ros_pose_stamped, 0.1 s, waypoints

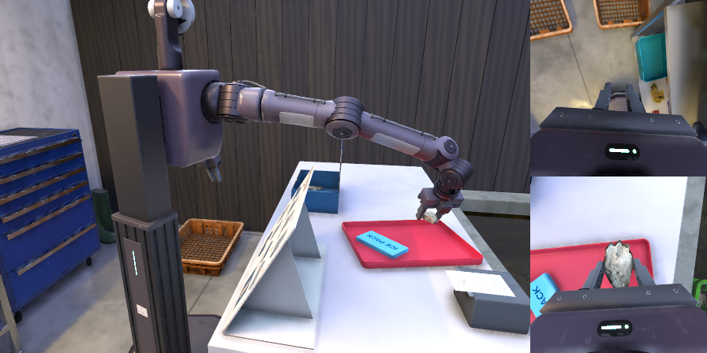R 399 -731 869, 45 28 -85, 53 -85 0, 52. L 459 187 829, 26 -17 -95, 0 -98 17, 26. Base. Camera -732 -801 1342, 81 49 -31, 51 -86 -2
right_pose: {position: {x: 0.3989, y: -0.7314, z: 0.8690}, orientation: {x: -0.924, y: -0.263, z: -0.267, w: 0.076}}
right_gripper: {position: 0.0523}
left_pose: {position: {x: 0.4592, y: 0.1872, z: 0.8294}, orientation: {x: 0.988, y: 0.013, z: 0.129, w: 0.086}}
left_gripper: {position: 0.0263}
base: {forward: 0.0000, left: 0.0000, turn_left: 0.000}

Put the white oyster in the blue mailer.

right_pose: {position: {x: 0.3995, y: -0.7315, z: 0.8725}, orientation: {x: -0.924, y: -0.264, z: -0.264, w: 0.077}}
right_gripper: {position: 0.0429}
left_pose: {position: {x: 0.4593, y: 0.1873, z: 0.8294}, orientation: {x: 0.988, y: 0.013, z: 0.129, w: 0.087}}
base: {forward: -0.0002, left: -0.0002, turn_left: 0.000}
